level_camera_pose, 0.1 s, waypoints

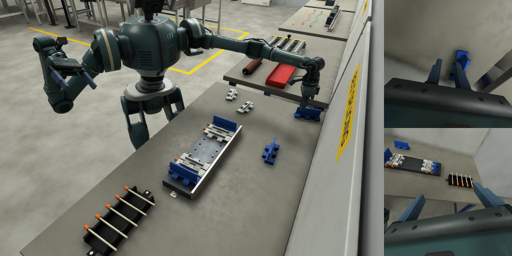R -388 401 733, 68 47 -56, -38 -42 -82, 110. L 543 617 947, 5 100 -2, 28 1 96, 28. Base. Camera 707, 1 62 78, 100 -1 0
R403600433568547444462458418110 L636654487505600498528501596028 B500500500

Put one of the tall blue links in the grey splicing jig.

L646653494526596493527500596028 B501500500
